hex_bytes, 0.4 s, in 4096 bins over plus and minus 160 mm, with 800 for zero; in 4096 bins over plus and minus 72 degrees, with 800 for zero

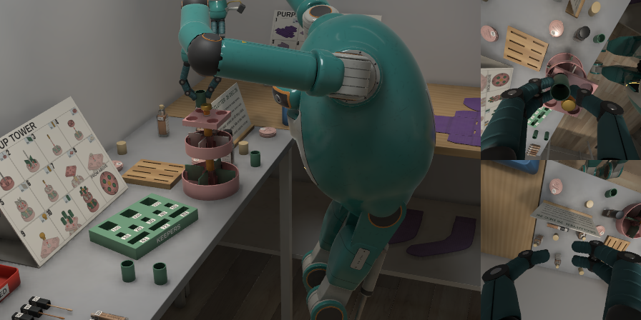R -84 606 2126, 1 100 0, -3 0 -100, 30, tips 0 -24 130, 12 23 131, -12 23 131. L -131 646 1814, 0 100 0, 100 0 -2, 21, tips 0 20 145, 12 -18 147, -12 -17 146. Base. Camera 914, -2 42 91, 100 4 0

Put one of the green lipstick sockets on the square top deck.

800800800800800800C478008008008008008008008008007ED7FA8217FF807800F36800800800800800800800800800800800800
